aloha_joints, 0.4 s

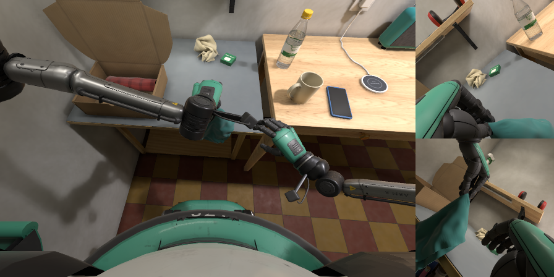R joints 69 80 -124 124 -93 -45 147, 375 -176 71, 58 40 -71, 58 40 71, 60, tips 15 9 124, 21 84 125, 4 85 125, -12 85 121, -28 87 109. L joints 94 28 -111 125 17 -81 104, 450 -20 146, 31 -5 -95, -94 16 -32, 0, tips 13 -40 125, 21 -50 125, 4 -51 126, -13 -47 121, -28 -49 109. Torso joints 232. Base. Head 0 55. Camera 129 0 542, 45 0 -89, 0 -100 0
[1.648, 0.490, -1.943, 2.180, 0.300, -1.408, 1.815, 0.00, 0.013, -0.040, 0.125, 0.021, -0.050, 0.125, 0.004, -0.051, 0.126, -0.013, -0.047, 0.121, -0.028, -0.049, 0.109, 1.201, 1.403, -2.164, 2.161, -1.629, -0.789, 2.571, 0.62, 0.015, 0.009, 0.124, 0.021, 0.084, 0.125, 0.004, 0.085, 0.125, -0.012, 0.085, 0.121, -0.028, 0.087, 0.109, 0.232, 0.000, 0.000, 0.000, 0.001, 0.959]

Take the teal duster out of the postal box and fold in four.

[1.643, 0.501, -1.943, 2.143, 0.301, -1.351, 1.792, 0.00, 0.018, -0.072, 0.110, 0.019, -0.033, 0.118, 0.005, -0.041, 0.122, -0.013, -0.047, 0.121, -0.028, -0.050, 0.109, 1.201, 1.403, -2.164, 2.161, -1.630, -0.789, 2.571, 0.62, 0.015, 0.010, 0.124, 0.021, 0.084, 0.125, 0.003, 0.085, 0.126, -0.012, 0.085, 0.121, -0.028, 0.086, 0.109, 0.232, 0.000, 0.000, 0.000, 0.001, 0.959]
